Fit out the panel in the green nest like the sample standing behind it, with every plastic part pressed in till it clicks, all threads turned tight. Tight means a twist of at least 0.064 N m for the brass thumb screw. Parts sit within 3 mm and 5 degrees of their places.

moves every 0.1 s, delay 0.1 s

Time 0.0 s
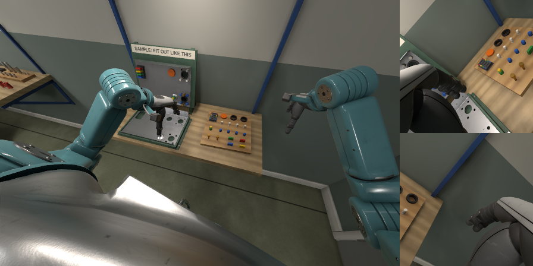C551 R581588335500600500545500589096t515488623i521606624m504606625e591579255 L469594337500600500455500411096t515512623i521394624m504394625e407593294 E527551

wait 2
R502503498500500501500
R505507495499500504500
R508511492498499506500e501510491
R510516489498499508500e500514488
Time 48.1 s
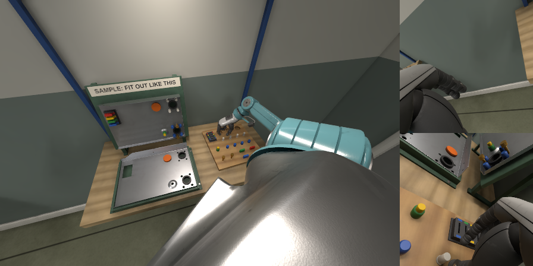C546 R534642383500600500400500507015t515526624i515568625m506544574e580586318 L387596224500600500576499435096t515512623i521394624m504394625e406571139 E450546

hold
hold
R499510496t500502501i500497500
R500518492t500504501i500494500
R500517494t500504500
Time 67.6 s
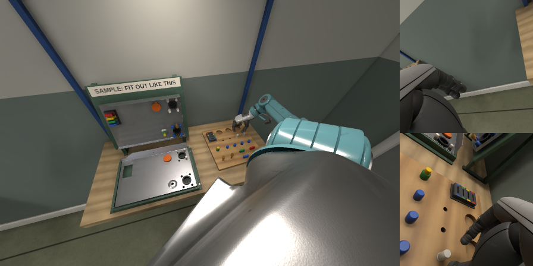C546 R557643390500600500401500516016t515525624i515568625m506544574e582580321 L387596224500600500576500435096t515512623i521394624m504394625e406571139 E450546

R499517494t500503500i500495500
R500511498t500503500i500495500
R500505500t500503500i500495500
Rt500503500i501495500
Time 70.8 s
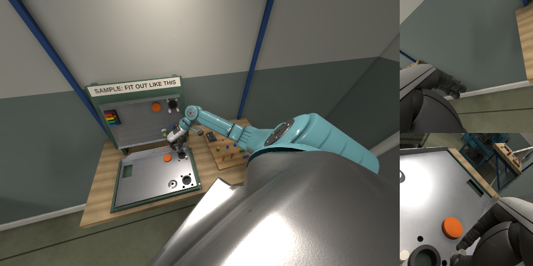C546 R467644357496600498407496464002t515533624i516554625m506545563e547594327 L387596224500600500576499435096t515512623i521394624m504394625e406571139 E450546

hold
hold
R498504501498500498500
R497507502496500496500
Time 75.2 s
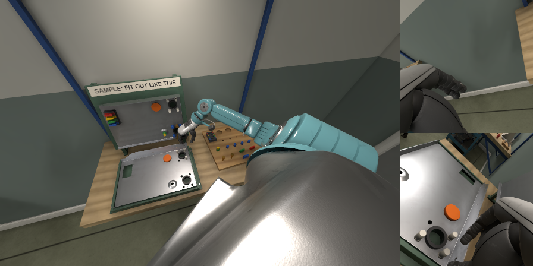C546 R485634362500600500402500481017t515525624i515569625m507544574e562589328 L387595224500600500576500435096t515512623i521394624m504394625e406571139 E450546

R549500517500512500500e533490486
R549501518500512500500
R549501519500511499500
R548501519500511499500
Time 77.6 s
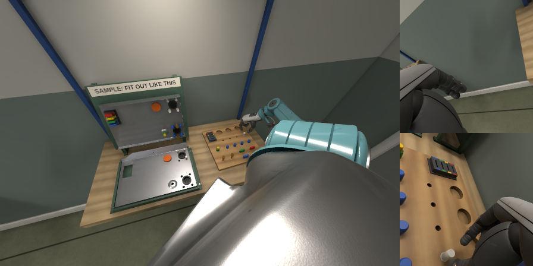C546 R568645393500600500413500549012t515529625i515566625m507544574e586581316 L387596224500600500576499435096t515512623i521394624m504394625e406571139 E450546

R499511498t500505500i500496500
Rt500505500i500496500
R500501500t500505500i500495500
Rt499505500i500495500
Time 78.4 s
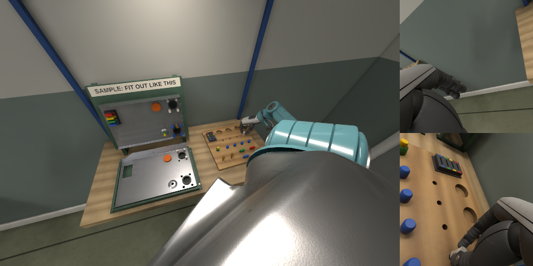C546 R567647392500600500413500549000t515537625i516560626m507544574e585583315 L387596224500600500576499435096t515512623i521394624m504394625e406571139 E450546

R482472491500497500500t502514494i503486495m500500497
R469481484500496501500t502515494i503486495m500500497e512497487
R458493479500495501500t502515495m500500497
R453500477500494501500m500500497
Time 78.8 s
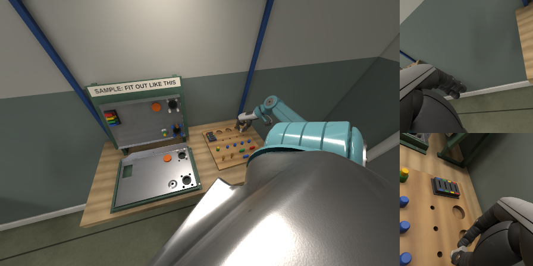C546 R557638387500600500411500545000t515538624i517559625m507544570e590581310 L387596224500600500576499435096t515512623i521394624m504394625e406571139 E450546

R452500477500493501500t502514495m500500497
R452500477500493501500
R453500476500494501500m500500497
R453500477500494501500
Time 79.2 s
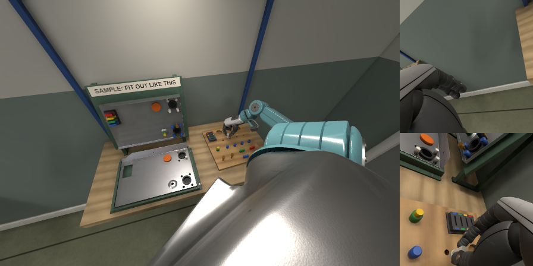C546 R537638377499600501407499536000t515538624i517559625m507544567e590583307 L387596224500600500576499435096t515512623i521394624m504394625e406571139 E450546

R452500477500494502500m500500497
R452500477500494502500
R453500477500494501500
R453500477500493501500
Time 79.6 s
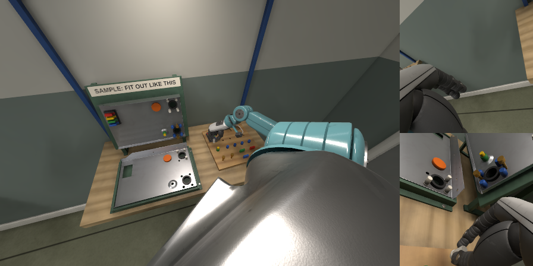C546 R514638366498600501404498527000t516538624i517559625m507544563e586587309 L387596224500600500576499435096t515512623i521394624m504394625e406571139 E450546

R453500477500493501500
R453500477500494501500
R453500477500494501500
R453500477500494501500
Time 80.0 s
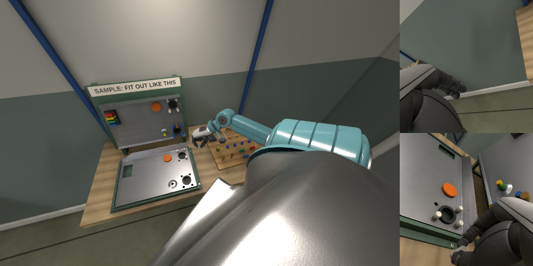C546 R496638357497600501402497518000t515538624i517559625m507544563e580590312 L387596224500600500576499435096t515512623i521394624m504394625e406571139 E450546

R453500477500494501500
R454502477500494501500t503514495m500501499
R458506479500495501500
R474514487500497501500e478514495
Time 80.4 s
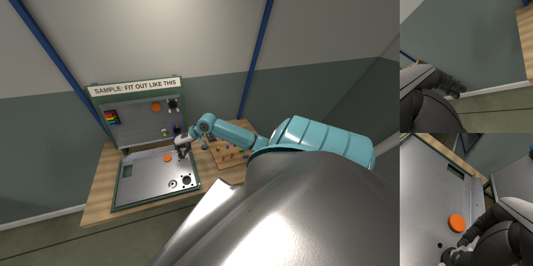C546 R473639346497600501400496509000t516538624i517559625m507545562e564598316 L387596224500600500576499435096t515512623i521394624m504394625e406571139 E450546

R491520495500498501500e490510492
R500515499
R501506500
hold
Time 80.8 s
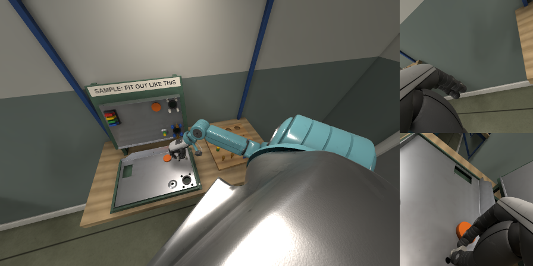C546 R471645345496600501400496507000t516538624i517559625m507545562e561600314 L387596224500600500576499435096t515512623i521394624m504394625e406571139 E450546

hold
R501503501
R501506502
R501506501
R500506501
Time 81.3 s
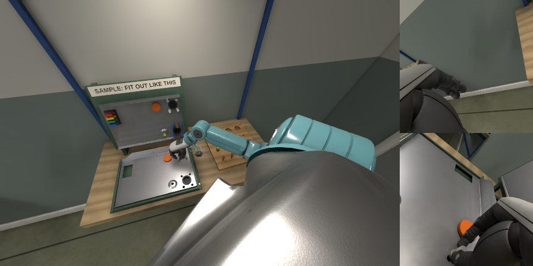C546 R471646345496600501400496507000t516538624i517559625m507545562e561601314 L387596224500600500576500435096t515512623i521394624m504394625e406571139 E450546

R500506500
R500505500
hold
hold
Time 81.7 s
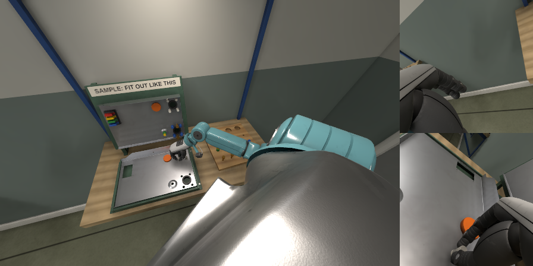C546 R471648345496600501400496507000t516538624i517559625m507545562e561601313 L387596224500600500576499435096t515512623i521394624m504394625e406571139 E450546

Rt504514495i501486495
hold
Rt502511497i500489497
Rt500504499i501496499
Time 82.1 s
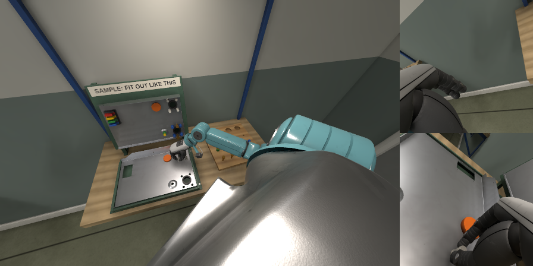C546 R471649345496600501400496507000t518538624i517559625m507545562e561601313 L387596224500600500576499435096t515512623i521394624m504394625e406571139 E450546

R499499500500501500500t498500500i501500500
Rt498499500i501501500
R499499500500500500500t499498500i501502500
R499499500500499500500t499498499i500502499
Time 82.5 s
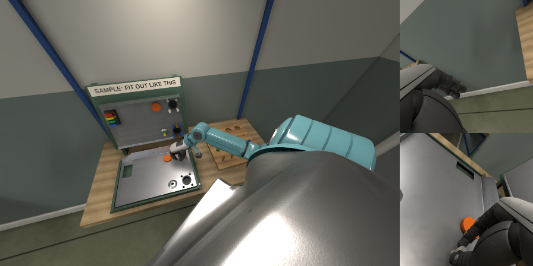C546 R471648345496600501400496508002t517536625i517560626m507545562e561601313 L387596224500600500576499435096t515512623i521394624m504394625e406571139 E450546

R500498500t500494499i500505499m500499502
R500496500t499493500i499503500m500499506
R500492500t499495500m500500507
R499490500499500498500i499500500m500500506
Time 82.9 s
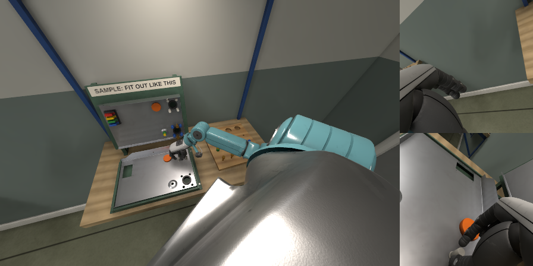C546 R471647345496600501400496507010t516530624i517565625m507544566e561601314 L387596224500600500576499435096t515512623i521394624m504394625e406571139 E450546

R497490500499500496500i499500500m500500502
R491493501500500496500m499500502
R486497501m499500502
R489501501
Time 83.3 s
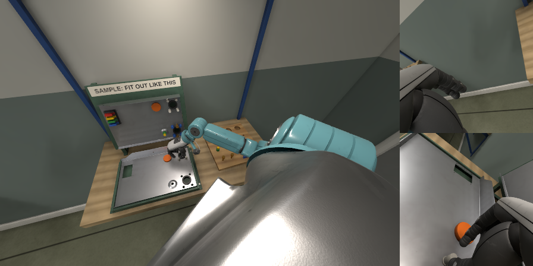C546 R469644345500600500400500507011t516529624i516565625m507544570e558600316 L387596224500600500576499435096t515512623i521394624m504394625e406571139 E450546

R495504500m500500502
R499509499m500500502
R500514499
R501516499m500500502
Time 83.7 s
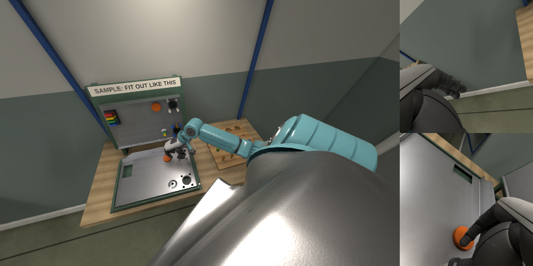C546 R466645345500600500400500507011t516529624i516565625m506544572e555601316 L387596224500600500576500435096t515512623i521394624m504394625e406571139 E450546

R502518499
R502519499t499501501
hold
hold
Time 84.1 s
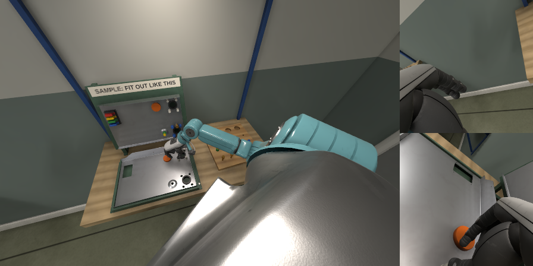C546 R466645346500600501400500507011t516528623i516565625m506544574e554601317 L387596224500600500576500435096t515512623i521394624m504394625e406571140 E450546

R501509499t498494501i500506500
R502499501t498492501
R507491503t498490502
R516485505
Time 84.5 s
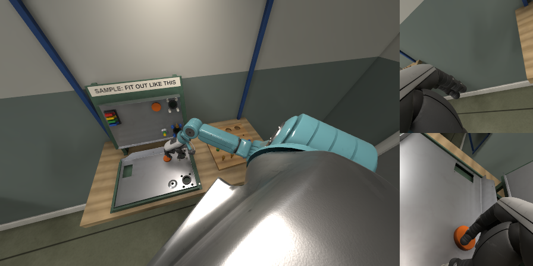C546 R467645345502600500400502507015t515527624i516569625m506544574e555601317 L387596224501600500576499435096t515512623i521394624m504394625e406571139 E450546

R531488509t501499500
R544495514500499501500t501502499e536484498
R549500517t501503499e538482496
R550500517500498500500e536480495
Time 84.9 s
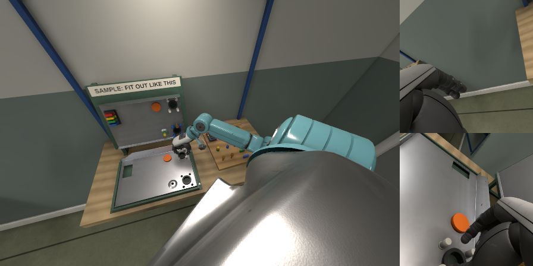C546 R482641350500600500400500506021t515522625i516571625m506544574e570594317 L387596224500600500576500435096t515512623i521394624m504394625e406571139 E450546

R550500516e533480494
R550500516e529482493
R549501516500499500500
R549500516
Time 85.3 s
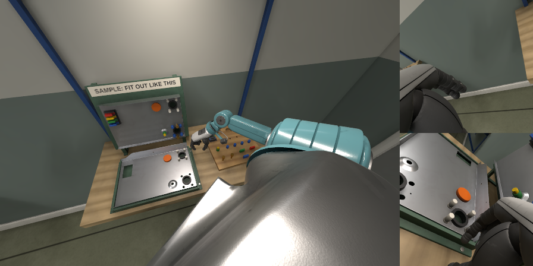C546 R503641357500600500400500505020t515523624i516571625m506544574e583586313 L387596224501600500576499435096t515512623i521394624m504394625e406571139 E450546

R550500516500499499500
R550501516500498499500
R549501516
R547501515
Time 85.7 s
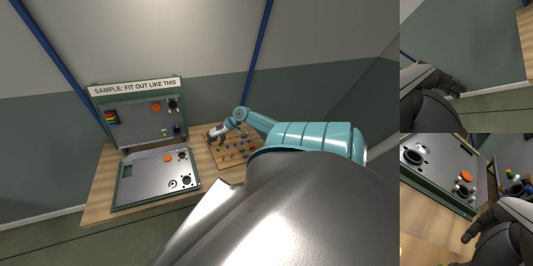C546 R522641363499600500400499503020t515523624i516571625m506544574e589582310 L387595224500600500576500435096t515512623i521394624m504394625e406571139 E450546

R536505511500499499500
R523509507
R511507504
hold
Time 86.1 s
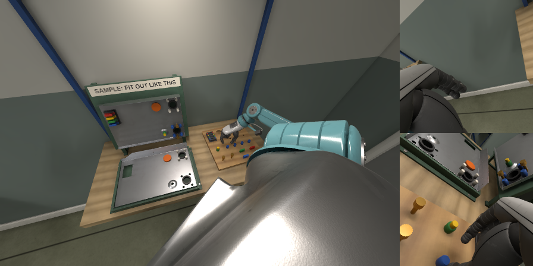C546 R538643368500600500400500501020t515523624i516571625m506544574e591581309 L387595224500600500576500435096t515512623i521394624m504394625e406571139 E450546

hold
hold
R500510497t500505500i499496500
R501518494
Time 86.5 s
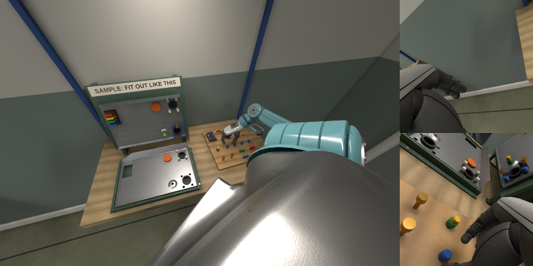C546 R539644369500600500400500501020t515523624i516571625m506544574e591581309 L387595224500600500576499435096t515512623i521394624m504394625e406571139 E450546

R501517495t500505500i499495500
R500511498t500505500i500495500
Rt500504500i500495500
Rt500504500i501495500
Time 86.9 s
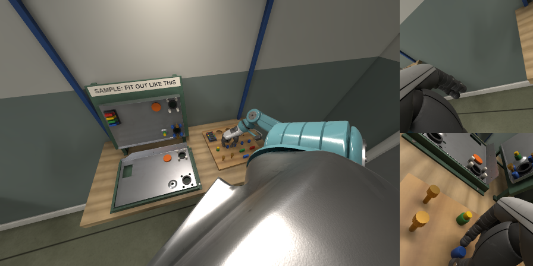C546 R539650367500600500400500501009t515530624i515564626m506544574e590584307 L387595224500600500576499435096t515512623i521394624m504394625e406571139 E450546

Rt500504500i501495500
R500499500t500504500i501495500
R500493501t500502500i500499500
R499484500t500505498i500494498m500500499
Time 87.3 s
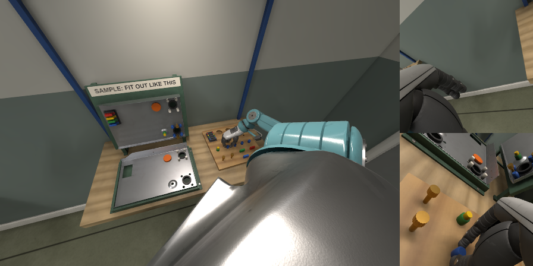C546 R539649367500600500400500501005t515533625i516561626m506544574e590583307 L387595224500600500576499435096t515512623i521394624m504394625e406571139 E450546

R495475496t501510496i501489496m500500497
R489471490t501514495i502485495
R477481481500499501500m500500497
R466493473500498501500m500500497
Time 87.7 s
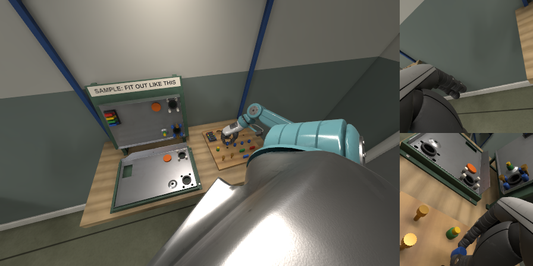C546 R535639364500600501400500501003t515534624i516559625m506544572e593581306 L387595224500600500576499435096t515512623i521394624m504394625e406571139 E450546

R461499469499498501500m500500497
R461500469499498502500t502514496m500500497
R461500469500498502500
R461500469500498501500i502487495m500500497
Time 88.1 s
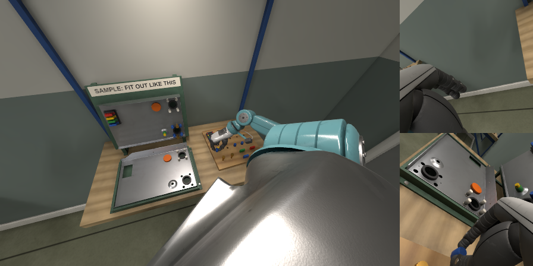C546 R519639351499600500400499498003t515534624i516559625m506544568e593582304 L387596224500600500576499435096t515512623i521394624m504394625e406571139 E450546

R462500469500498501500
R462500469500498502500m500500497
R461500469500498502500
R461501469499498501500m500500497
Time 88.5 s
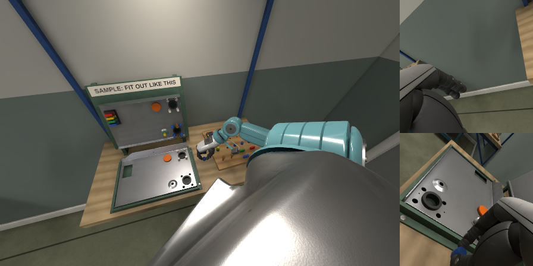C546 R500639336497600500400497495003t515534624i516559625m506545565e587588305 L387595224500600500576499435096t515512623i521394624m504394625e406571139 E450546

R464503471499498501500
R468507474
R480514484500499501500
R493519494
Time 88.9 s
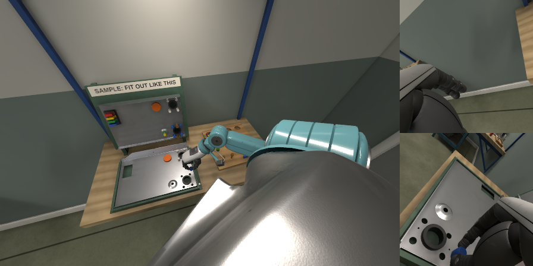C546 R487641326496600499400496493003t515534624i516559625m506545563e581594305 L387596224500600500576499435096t515512623i521394624m504394625e406571139 E450546

R500514499
hold
hold
hold
R500500501
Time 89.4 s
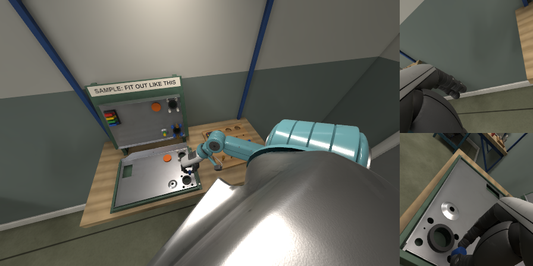C546 R487645325496600499400496493003t515534624i516559625m506544563e579596304 L387596224500600500576499435096t515512623i521394624m504394625e406571139 E450546

hold
R499503501
R499506501
R500507501
R500506500
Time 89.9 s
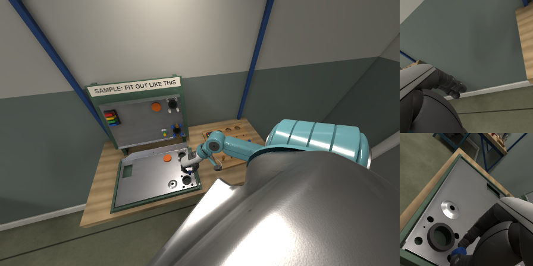C546 R486647326496600500400496493003t515534624i516559625m506544563e578597304 L387596224500600500576499435096t515512623i521394624m504394625e406571139 E450546

R500506500
R500505500
R500503500
hold
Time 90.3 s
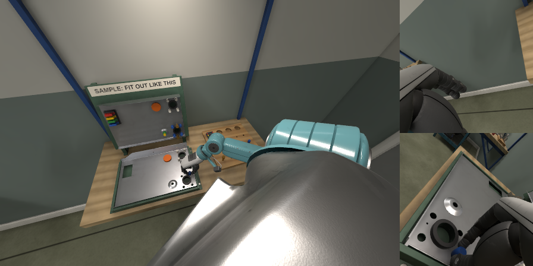C546 R486649326496600499400496493003t515534624i516559625m506544563e578597303 L387596224500600500576499435096t515512623i521394624m504394625e406571139 E450546

hold
Rt501507498i501493498
R500500500500501500500t500499500i500499500
R501500500i500501500
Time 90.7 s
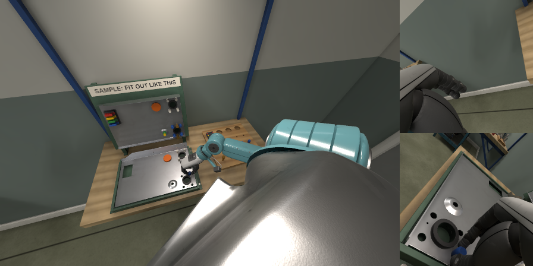C546 R486649326496600500400496493004t515534624i516559625m506544563e578597303 L387596224500600500576500435096t515512623i521394624m504394625e406571139 E450546

R501500500500499500500t500498500i500501500e500501497
Rt500498500i500502500
R500498500t500497500i500502500
R500495500t500496500i499505499m500500503
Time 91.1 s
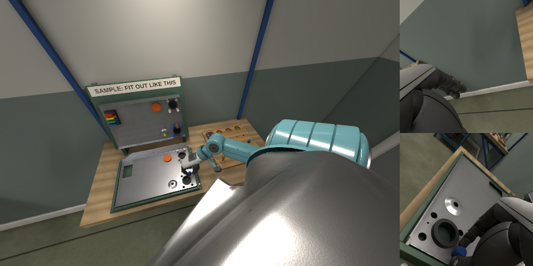C546 R487649326496600500400496492007t515531624i516562626m506544563e578598302 L387596224500600500576499435096t515512623i521394624m504394625e406571139 E450546

R500492500m500499504
R499490500500500498500i500503500m500499508
R497490500500500496500t500499500
R489493500
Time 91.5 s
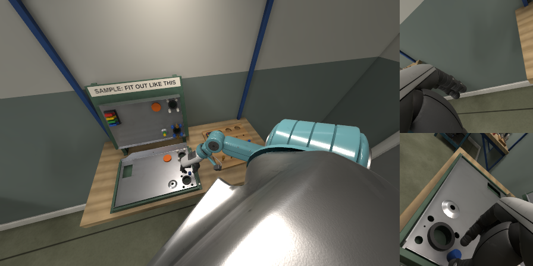C546 R486645325499600500400499492012t515528624i515567625m506543570e577597304 L387596224500600500576499435096t515512623i521394624m504394625e406571139 E450546

R483497500m500500502
R487501500500500499500m500500502
R494503499m500500502
R498508499m500500502
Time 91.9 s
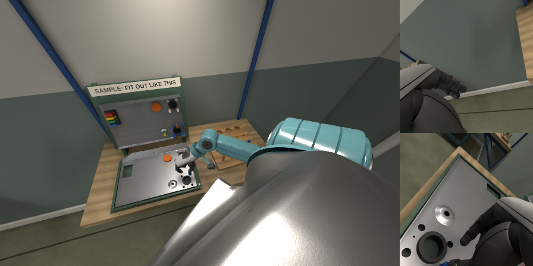C546 R481645325500600500400500492013t515527624i515567625m506543572e573599306 L387596224500600500576499435096t515512623i521394624m504394625e406571139 E450546

R500513499
R501514500
R502516499500500500500
Rt500500501
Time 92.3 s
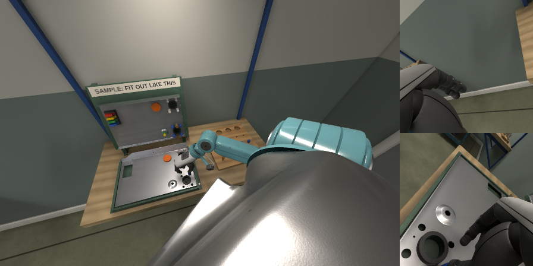C546 R480646326500600500400500493013t515527624i515567625m507543574e571600307 L387596224500600500576500435096t515512623i521394624m504394625e406571140 E450546

R502516499
hold
hold
R502517499
R502518499
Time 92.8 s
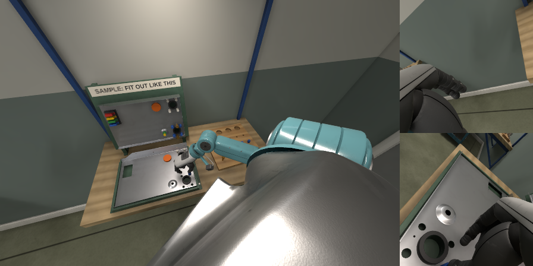C546 R481646326501600501400501493013t515527624i515567625m507543574e571600307 L387596224500600500576500435096t515512623i521394624m504394625e406571140 E450546

hold
Rt500500502
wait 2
R502509500t500496501i500503500
R503500501t500495501i500504500
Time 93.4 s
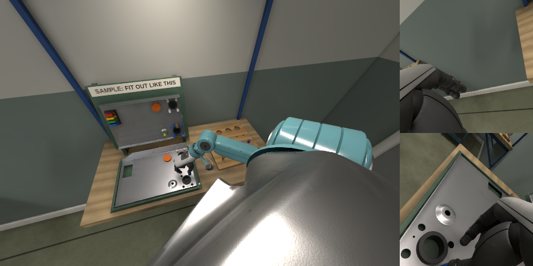C546 R481646326502600501400502493013t515527625i515567625m507543574e571600307 L387596224500600500576500435096t515512623i521394624m504394625e406571140 E450546

R505490504t500493501
R512483508t500494500
R524486515t500499499e520484504
R535495524500499501500t500501499e526479502
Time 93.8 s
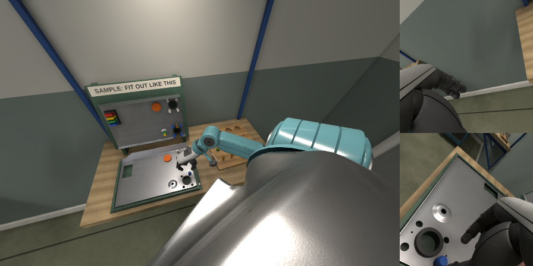C546 R485641328500600500400500493021t515521625i516571625m507543574e574597308 L387595224500600500576500435096t515512623i521394624m504394625e406571139 E450546

R541500529500498500500e527476501
R542500529e524477500
R542500529500499500500e520480499
R541501529500499500500e516484498
